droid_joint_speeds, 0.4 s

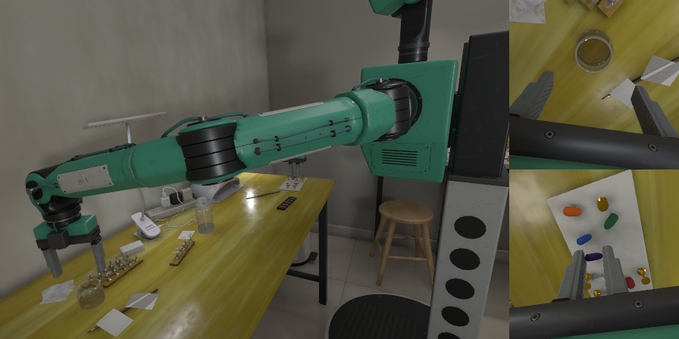R joints 62 45 -76 105 70 -89 -37, 548 -213 804, 0 0 -100, 100 9 0, 19. L joints 83 63 -94 46 95 -81 -67, 606 733 863, -1 0 -100, -76 -65 1, 88. Torso joints 601. Base. Camera -61 921 1234, 57 -77 -29, -81 -58 -7

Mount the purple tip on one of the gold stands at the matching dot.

[0.02, -0.27, -0.02, -0.15, -0.05, -0.04, 0.11, 1.00, 0.00, 0.01, 0.00, 0.02, 0.00, 0.00, 0.01, 0.20, 0.000, 0.000, 0.000, 0.000]
